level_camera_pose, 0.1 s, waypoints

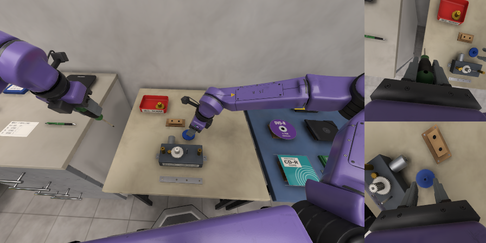R 43 507 350, -28 95 12, 39 0 92, 40. L -292 321 296, 2 95 31, 100 0 -5, 35. Base. Head -8 52. Camera 575, 0 79 62, 100 0 0
R511627338472595512539500592040 L427580324502595531600500495035 B500500500 E500500

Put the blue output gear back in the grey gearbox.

R508634339471595512540500592040 L427580324502595531600500496025 E501500
